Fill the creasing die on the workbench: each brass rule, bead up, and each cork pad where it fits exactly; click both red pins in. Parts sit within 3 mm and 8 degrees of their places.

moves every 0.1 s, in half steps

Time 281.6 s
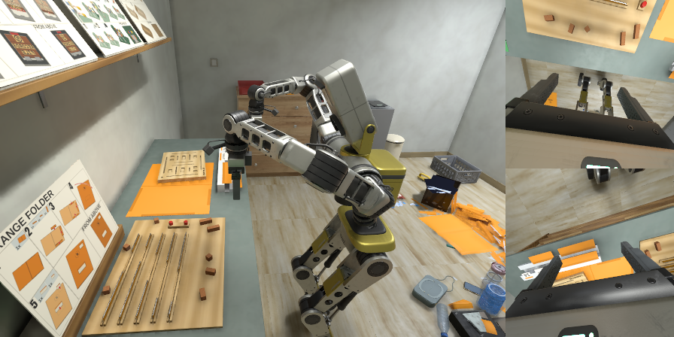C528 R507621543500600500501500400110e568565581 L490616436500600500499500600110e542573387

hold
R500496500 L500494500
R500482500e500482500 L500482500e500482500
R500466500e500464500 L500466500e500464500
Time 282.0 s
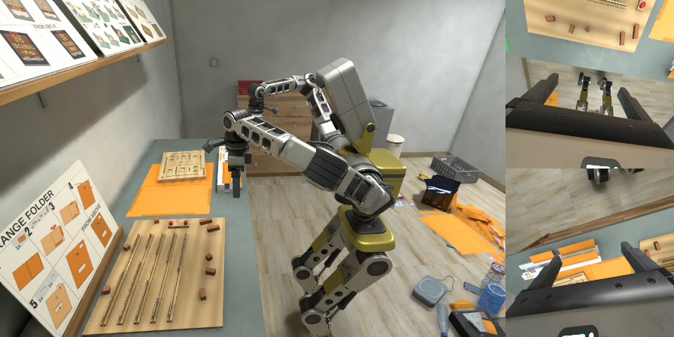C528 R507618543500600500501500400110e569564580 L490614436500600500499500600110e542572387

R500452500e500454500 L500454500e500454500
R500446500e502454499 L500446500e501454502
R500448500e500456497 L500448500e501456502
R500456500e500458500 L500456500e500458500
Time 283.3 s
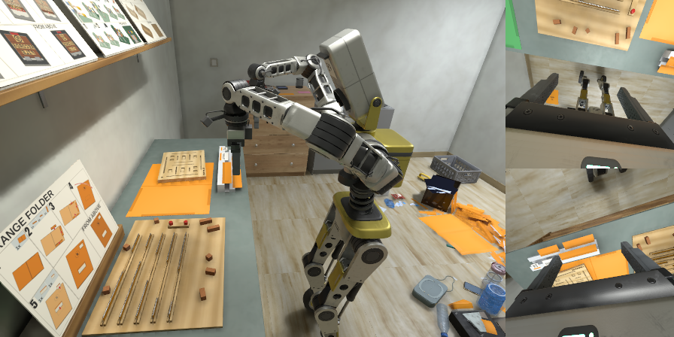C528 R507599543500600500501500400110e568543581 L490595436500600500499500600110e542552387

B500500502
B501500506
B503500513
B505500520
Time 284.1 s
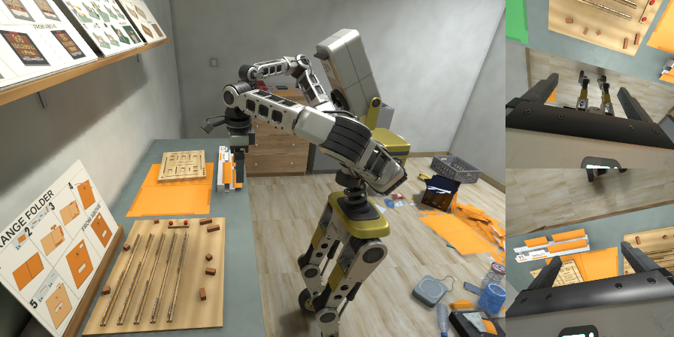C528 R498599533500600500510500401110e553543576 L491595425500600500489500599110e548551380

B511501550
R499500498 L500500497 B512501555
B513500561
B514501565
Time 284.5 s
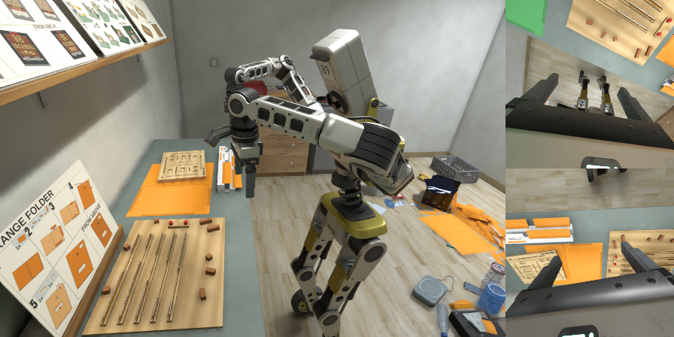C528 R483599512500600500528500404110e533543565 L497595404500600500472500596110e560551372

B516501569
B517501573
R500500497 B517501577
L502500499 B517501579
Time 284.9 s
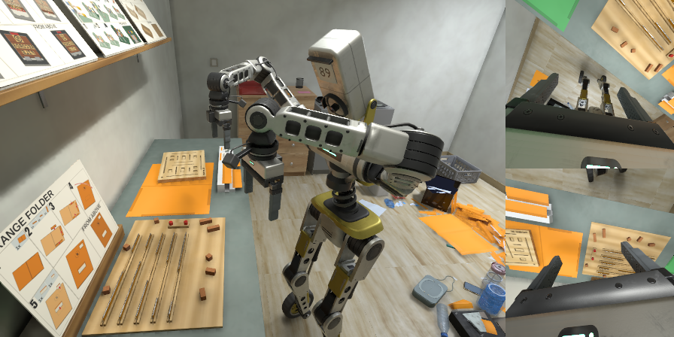C528 R471599484500600500548500412110e508543546 L507595382500600500452500588110e576551363

B518501581
B518502583
B519502585
B519502586
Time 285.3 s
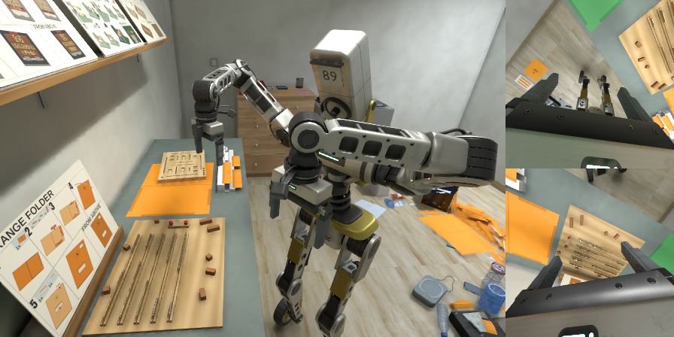C528 R466599450500600500568500427110e486543519 L526595359500600500432500573110e597552358

B519501587
B519501586
B519501586
B519502584
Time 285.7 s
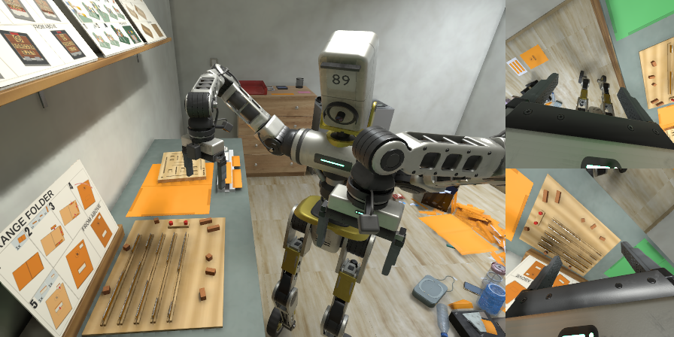C528 R469599414500600500585500447110e471543486 L550595342500600500415500553110e619552359

B518502583
B518501581
B517501578
L498500501 B516501575
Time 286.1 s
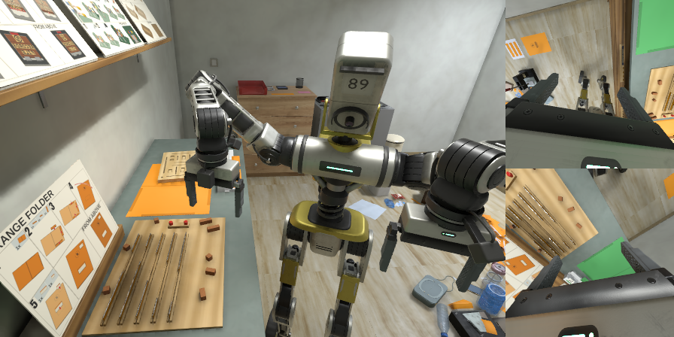C528 R479599385500600500594500466110e465543452 L573595332500600500406500534110e639552365

B516501571
B515501567
B514501563
R498500501 B513501558
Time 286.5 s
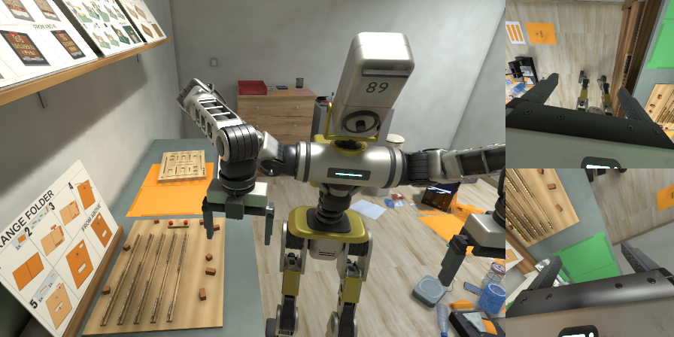C528 R495599358500600500599500489110e466543423 L600595328500600500401500511110e655552373

B512500553
B510500548
B509500542
L498500501 B508501536
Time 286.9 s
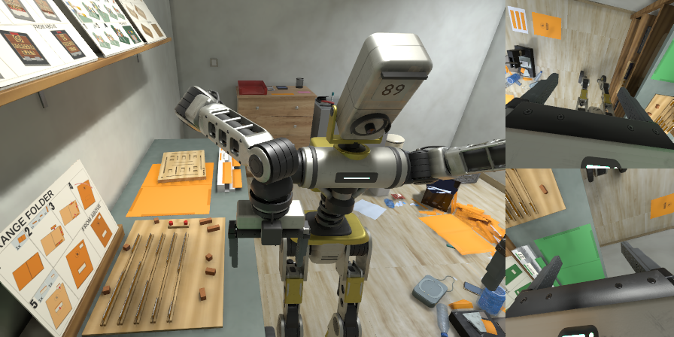C528 R509599343500600500600500503110e470543403 L617595328500600500400500497110e664552381

B507501529
R498500501 L499500498 B505500523
B504500517
L496498501 B502500511
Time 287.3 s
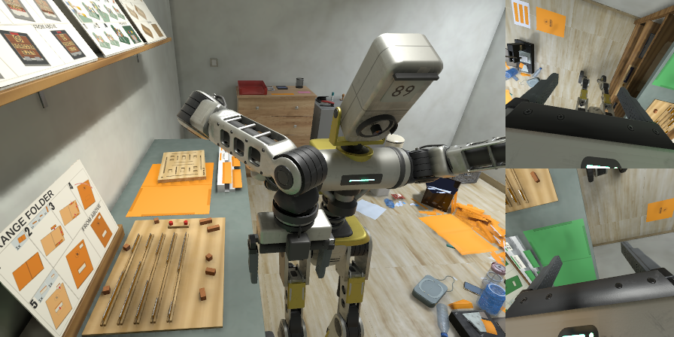C528 R517599336500600500599500510110e473543394 L625595329500600500401500489110e669552386

B499500504
L500500500 B491500500
B478500499
R498498504 B464500500
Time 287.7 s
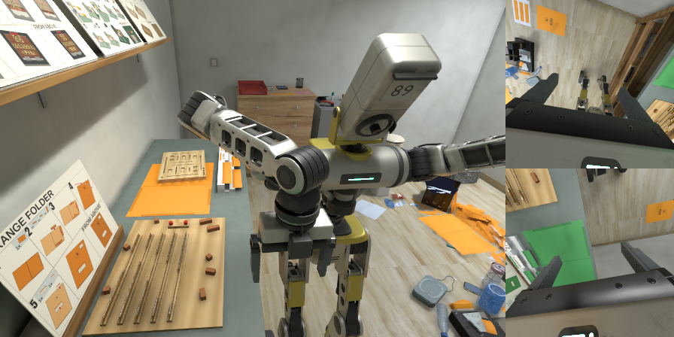C528 R517600339500600500599500511110e473543397 L625595333500600500401500489110e668552390

B452500500
B443500500
B439500500
B441500501
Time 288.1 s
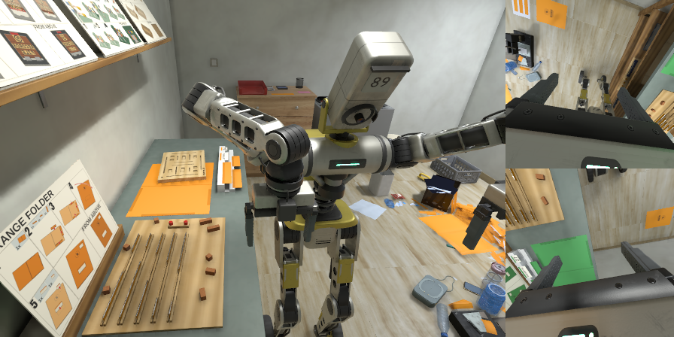C528 R514599362500600500599500511110e471543420 L623595356500600500401500489110e666552413

B446500501
B454500500
B466500500
B480500500
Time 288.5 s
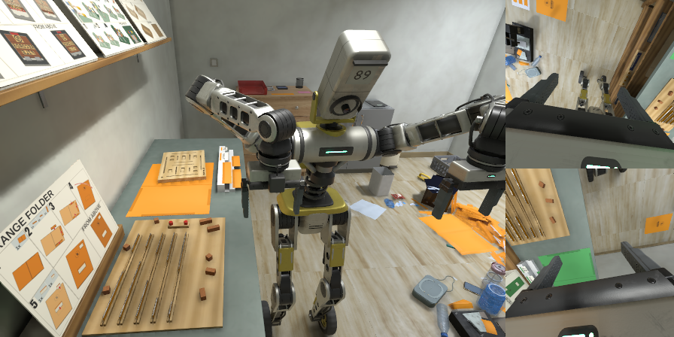C528 R512599383500600500599500511110e468543440 L620595377500600500401500489110e664552433

hold
hold
hold
hold
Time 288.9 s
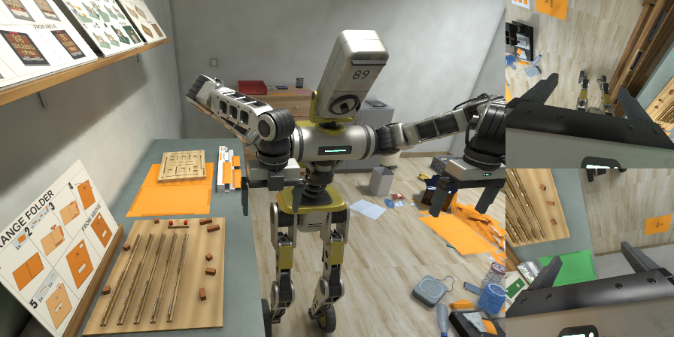C528 R512599383500600500599500511110e468543441 L620595378500600500401500489110e664552435

hold
hold
hold
hold
hold
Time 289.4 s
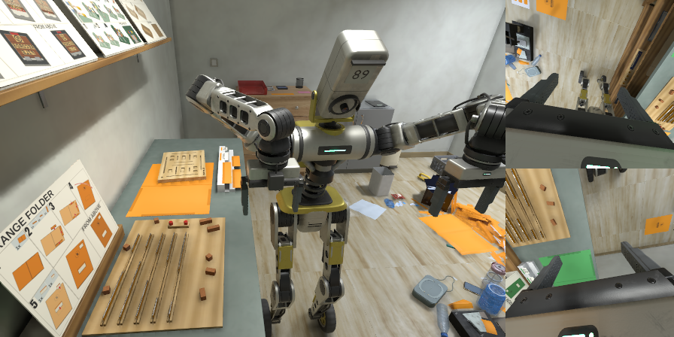C528 R512599384500600500599500511110e468543441 L620595378500600500401500489110e664552435

R500502500500502497500
R498506501499506496500e489512499
R497508502501510494500
R497510502501512492500e476524498
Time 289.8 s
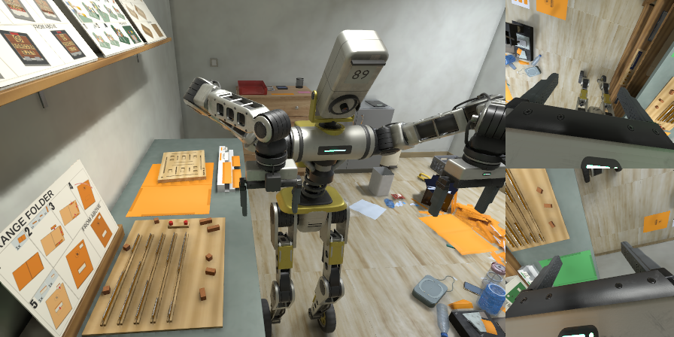C528 R511600384503600500600497506110e466545442 L620595378500600500401500489110e664552435

R497512502500514487500e469534499
R495516504499518486500e466542501
R492516503501522484500e462546504
R492518503502526483500e461552505
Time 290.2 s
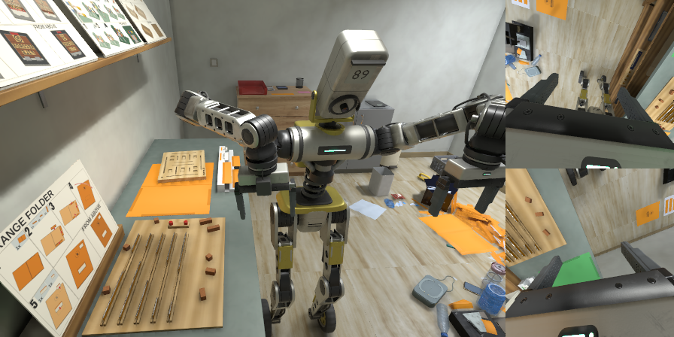C528 R510604385514599499599486492110e459554442 L620595378500600500401500489110e664552435

R490518503503532480500e457560510
R486520505501536479500e457568516
R482520506503538478500e457570523
R479522506505542476500e459578526
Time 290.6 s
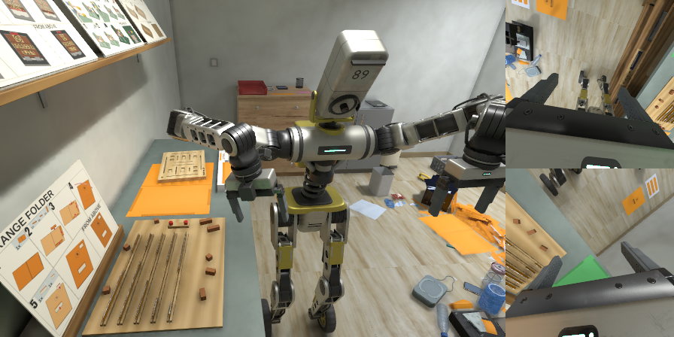C528 R507608386529596495589471465110e450567445 L620595378500600500401500489110e664552435

R475522507505546474500e461584535
R469522509505550474500e466588541
R464522510508554474500e471588548
R459524512509556473500
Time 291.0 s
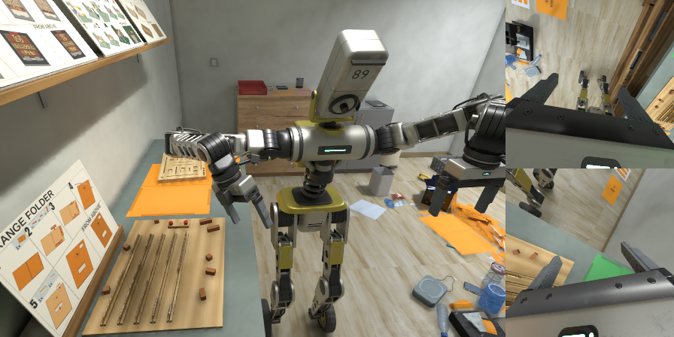C528 R500613388544589485562458434110e443586453 L620595378500600500401500489110e664551435

R455524514509560473500
R451524518511562471500e494586568
R446526521512564473500e502580574
R441530525513566475500e510574578
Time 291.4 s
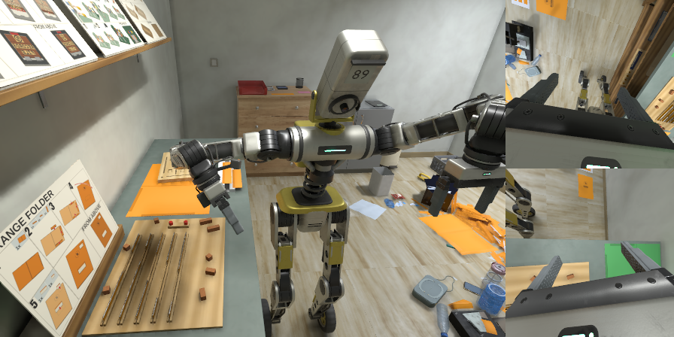C528 R489618392550581469516456412110e441604468 L620595378500600500401500489110e664551435

R439528529513566475500e516568581
R438530535515566473500e523562583
R438530540515566473500e532558584
R437530543515566476500e538548582
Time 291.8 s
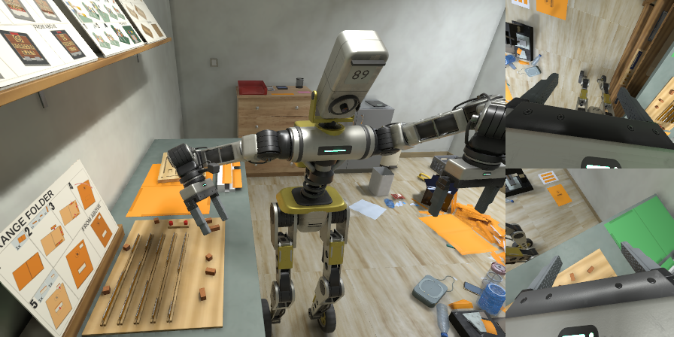C528 R476625400546575452463467413110e446618486 L620595378500600500401500489110e664552435

R438528547514564479500e541540580
R442528552514562479500e544534574
R446526554514558482500e545528569
R450524553512554483500e546520563
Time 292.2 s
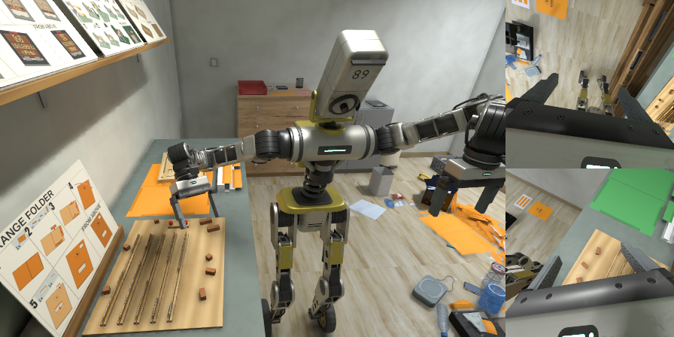C528 R463630411533574441425483436110e456626502 L620595378500600500401500489110e664552435

R455522552512552486500e545514559
R461520550510548487500e543512553
R466516548509542488500e540508545
R471514545507536490500
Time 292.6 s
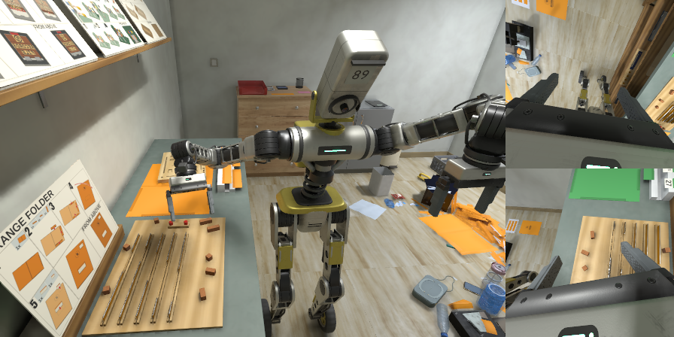C528 R455634422519576437406495465110e465629514 L620595378500600500401500489110e664552435

R476510538507530492500
R482508529505524496500
R489506521503516498500
R493504513502510496500
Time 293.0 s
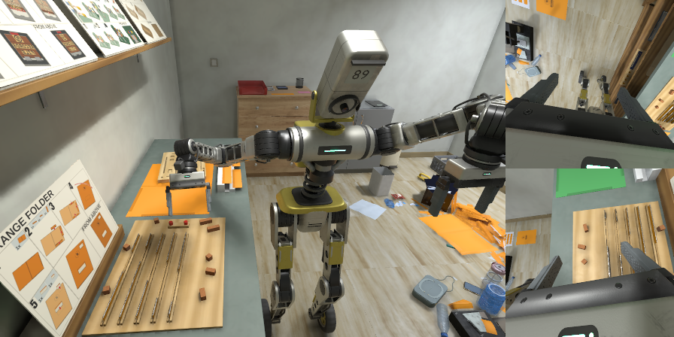C528 R452636428512577437402499480110e471630519 L620595378500600500401500489110e664552435

R495502506
hold
hold
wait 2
R484510489501510502460e497512490
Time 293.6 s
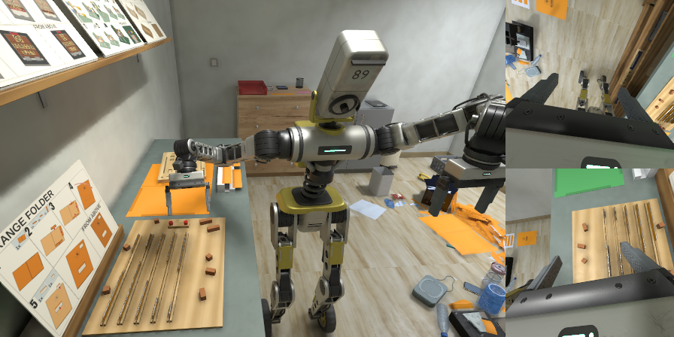C528 R451636428512577437402500482110e472630519 L620595378500600500401500489110e664552435

R466520478503524500460e494528472
R442532464504538499460e488542451
R425540454506548501460e481530449
R415544449506556501460e472512453
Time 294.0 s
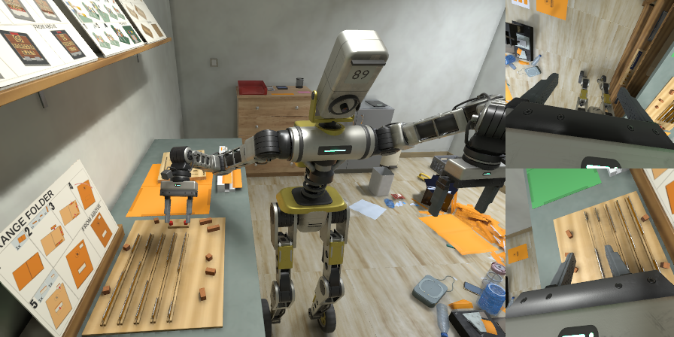C528 R440642421496579438400500507039e469636511 L620595378500600500401500489110e664551435

R413546448507560500487
R411548450507560500500
R411548450507560500500
R411548450506560498500e457484437
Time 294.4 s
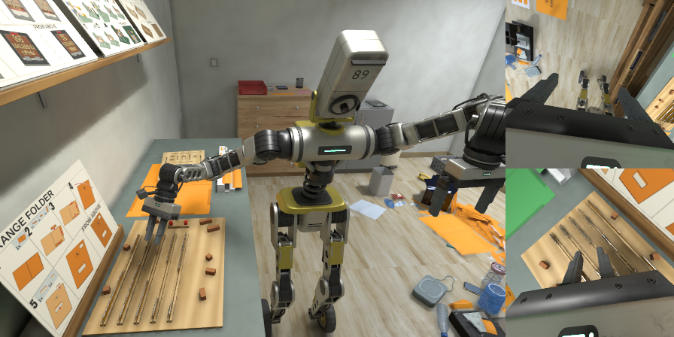C528 R421653410473582450412500548026e461636500 L620595378500600500401500489110e664552435

R411548450505560496500e455478431
R414550450505560496500
R418550452505560496500
R422550454503558498500
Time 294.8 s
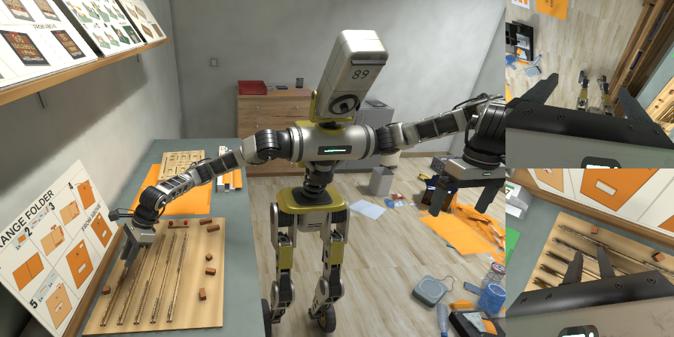C528 R403663400457585469441500581026e452631483 L620595378500600500401500489110e664552435

R430552461502554496500
R448548475502542496500
R469540486500530497500
R488528494500516500500
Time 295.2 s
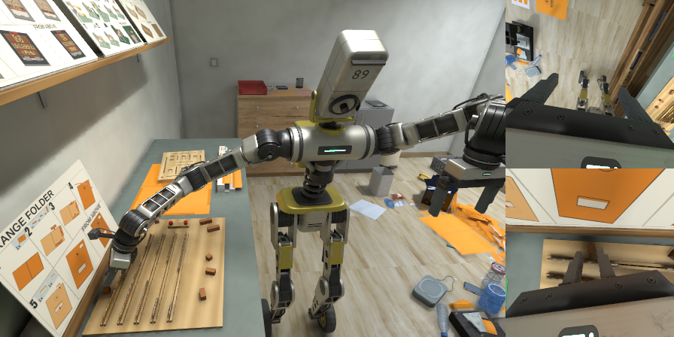C528 R392673394452587485469500595026e448627467 L620595378500600500401500489110e664551435

R496516498
hold
R500504500
hold
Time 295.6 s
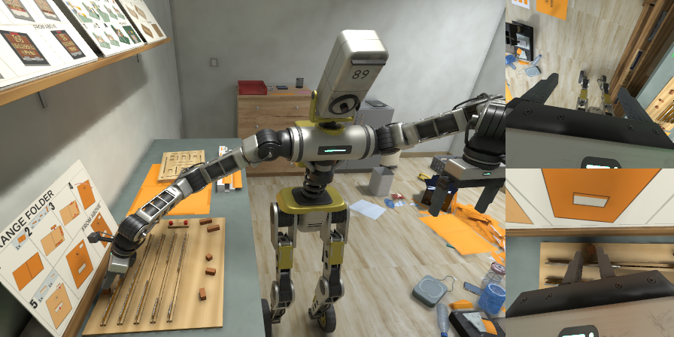C528 R391675393452586486472500596026e449628466 L620595378500600500401500489110e664551435

hold
hold
R492512499500496500500
R482526496499492498500
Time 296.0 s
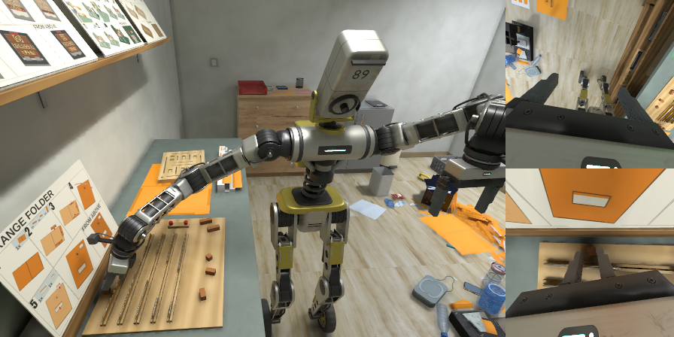C528 R390677393452586485470500595026e449628466 L620595378500600500401500489110e664551435

R485536497499492498500
R493534498
R497522500
R500508500
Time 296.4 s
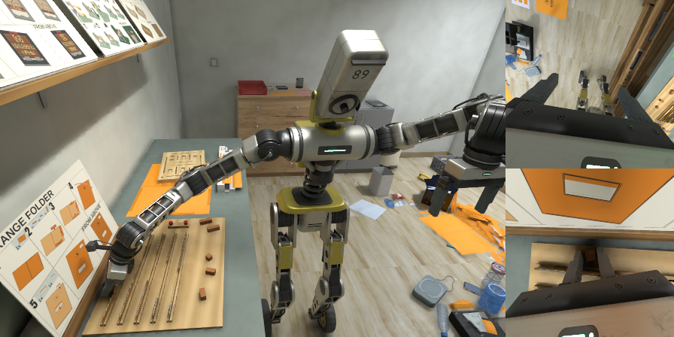C528 R388683393453587483467500594026e450629465 L620595378500600500401500489110e664551435

R500502500
hold
R500500500500500500473
hold
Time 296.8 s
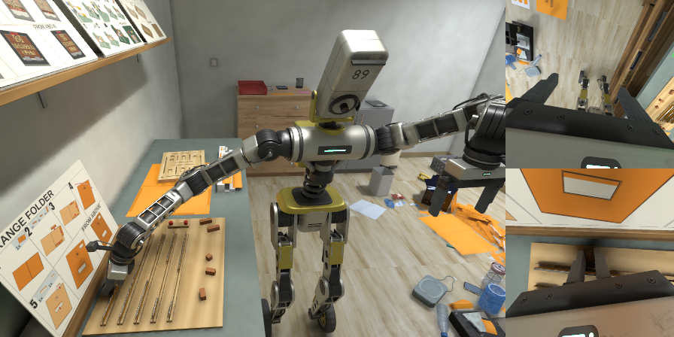C528 R389683393453587483467500594017e450629465 L620595378500600500401500489110e664551435

hold
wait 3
R500476503
R501450512500502500500
R507432542500512500500
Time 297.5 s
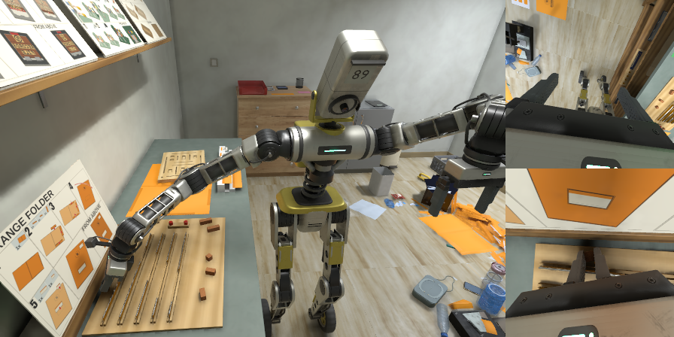C528 R389678394453587483468500595017e449627467 L620595378500600500401500489110e664551435

R514434580500526500500e502506562
R518454612502534499500e518526577
R520480631502536499500
R521496640502536499500e531520597
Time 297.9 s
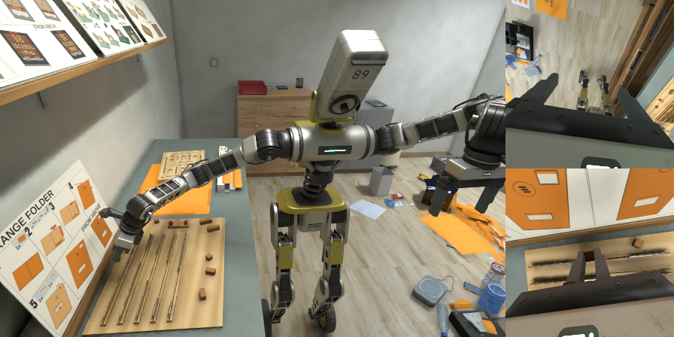C528 R392668415451587493488501599017e452631482 L620595378500600500401500489110e664551435

R523500641503536500500e534510597
R524500640503536500500e544512590
R524502640500538500500e553516583
R524504640500538500500
